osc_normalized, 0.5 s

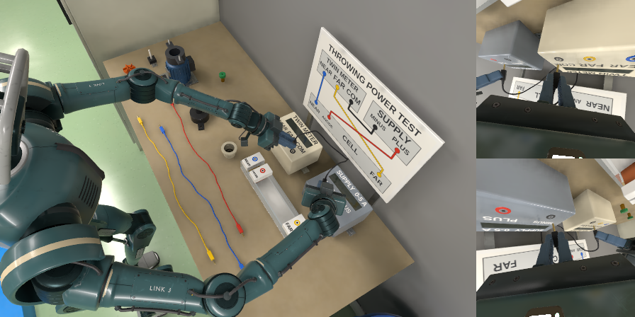R 711 -231 146, 56 56 -61, -71 71 0, 11. L 713 -52 141, 67 -46 -58, 57 82 0, 11. Base. Camera 287 -506 1031, 23 46 -85, 88 -47 -1

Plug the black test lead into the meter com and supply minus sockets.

[0.011, -0.011, -0.063, 0.127, -0.124, -0.001, 1.00, -0.005, -0.011, -0.034, 0.007, 0.013, 0.000, 1.00, 0.000, 0.000, 0.000]
